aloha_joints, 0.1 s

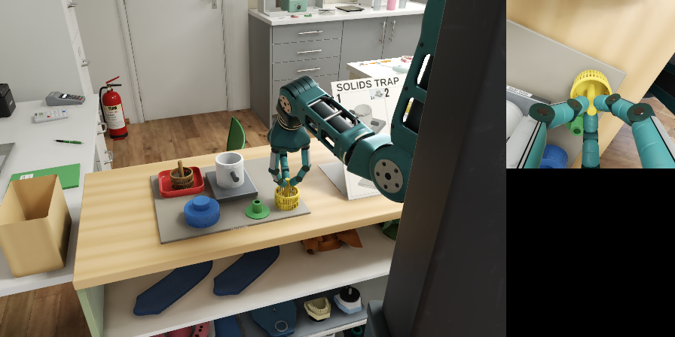R joints -35 2 104 -15 -68 -157, 402 192 942, 0 0 -100, -98 -22 0, 8, tips 0 -11 153, 11 7 153, -11 6 154. Torso joints 842. Camera -411 241 1442, 86 3 -50, 3 -100 -2
[-0.608, 0.034, 1.809, -0.264, -1.192, -2.738, 0.06, 0.000, -0.011, 0.153, 0.011, 0.007, 0.153, -0.011, 0.006, 0.154, 0.842]

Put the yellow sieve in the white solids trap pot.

[-0.608, 0.034, 1.808, -0.264, -1.191, -2.738, 0.00, 0.000, 0.001, 0.147, -0.003, -0.001, 0.144, 0.003, -0.002, 0.145, 0.842]
